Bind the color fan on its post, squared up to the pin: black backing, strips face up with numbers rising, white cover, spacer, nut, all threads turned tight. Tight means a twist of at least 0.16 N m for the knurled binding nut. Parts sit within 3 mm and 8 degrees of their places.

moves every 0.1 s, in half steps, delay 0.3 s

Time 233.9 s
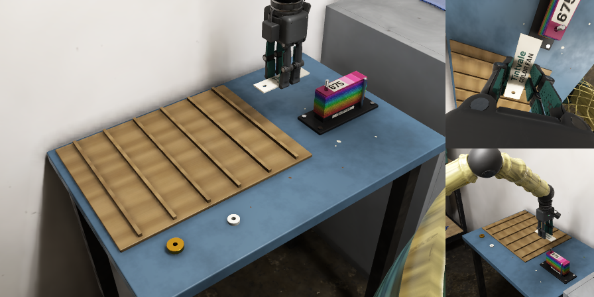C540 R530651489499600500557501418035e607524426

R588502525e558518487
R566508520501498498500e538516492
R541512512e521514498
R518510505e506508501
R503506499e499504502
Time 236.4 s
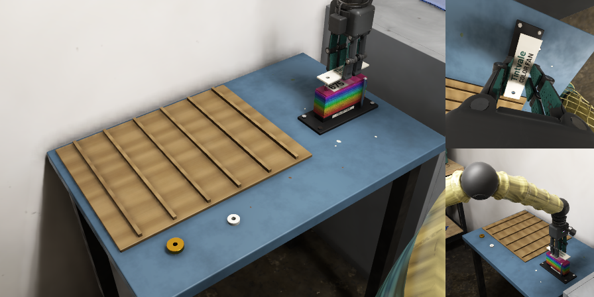C540 R563655498500600500557500418035e629531422

hold
hold
R502502501
R500504500
R498506499
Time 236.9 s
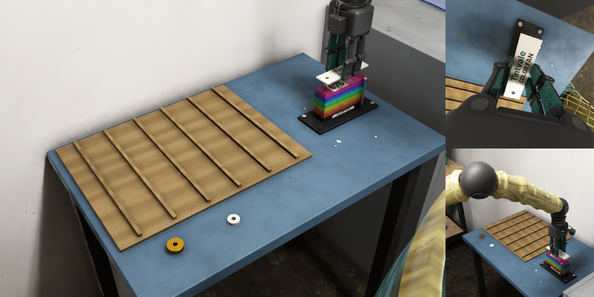C540 R563654498500600500557500418035e630531422

R496510498
R499514497
R499516497
R499518497500502500500
R501518498500504500500e499512506
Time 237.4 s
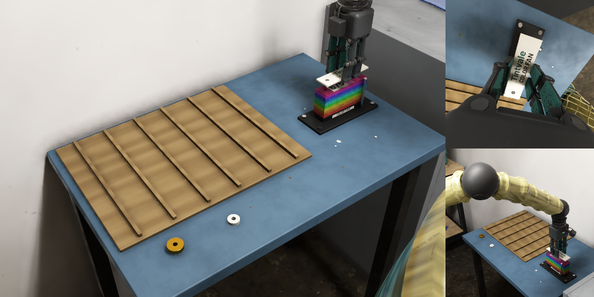C540 R563657499500600500557500418035e629532423

R501516498500504500500e500510504
R501508498e499504502
R499500497500502500500e500500500
Re499502502
hold
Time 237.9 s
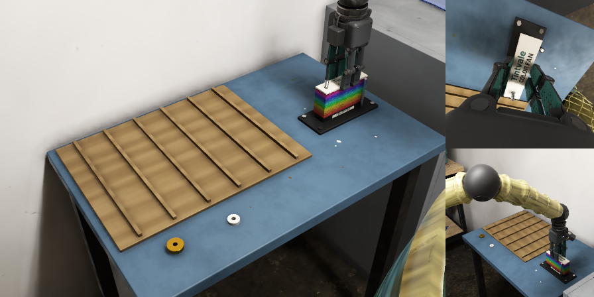C540 R563662498500600500556500417035e628534424

hold
R500502500500500500510
R500500500500500500505
hold
hold
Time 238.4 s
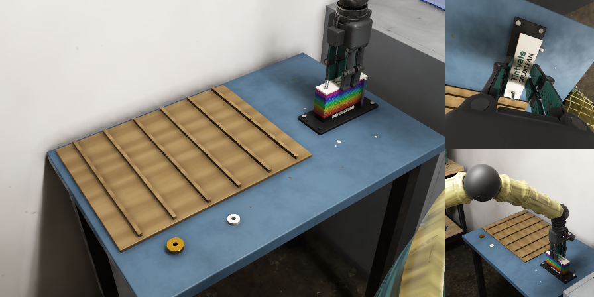C540 R563662498500600500555500416035e628534424

hold
R499496497
R499492497
R497474496
R493456492
R481448475e508470484
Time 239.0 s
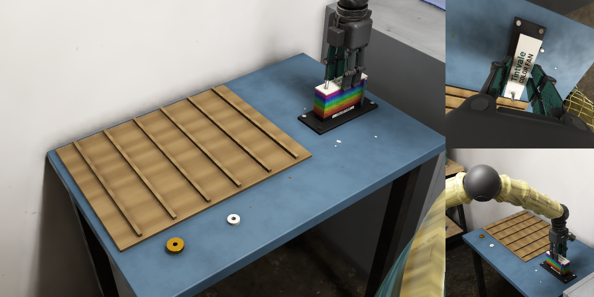C540 R563662498500600500555500416041e628534424

R468452457e505466482
R452470440e491464487
R442492425e477468493
R436506418e468472497
R437512416e464476500
